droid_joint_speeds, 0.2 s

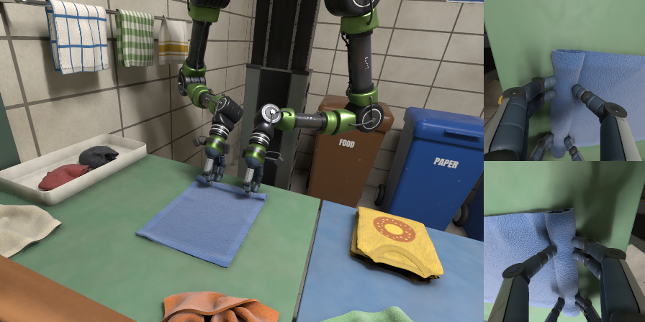R joints -51 -31 124 -39 -64 -121, 293 -80 822, 12 0 -99, -99 0 -12, 22, tips 0 -20 146, 12 19 147, -12 19 147. L joints -56 -28 122 -41 -68 -117, 293 54 822, 13 0 -99, 99 0 13, 22, tips 0 20 145, 12 -18 146, -12 -19 146. Torso joints 656. Base. Camera 1011 264 1273, -86 -29 -43, -36 93 8

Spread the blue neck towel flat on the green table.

[0.33, 0.15, 0.03, 0.47, -0.13, -0.53, 0.88, 0.000, 0.024, -0.010, 0.000, -0.027, -0.008, 0.000, -0.024, -0.005, 0.34, 0.14, 0.02, 0.50, -0.08, -0.51, 0.86, 0.000, -0.006, -0.001, 0.000, 0.019, -0.005, 0.000, 0.018, -0.004, 0.000, 0.000, 0.000, 0.00]
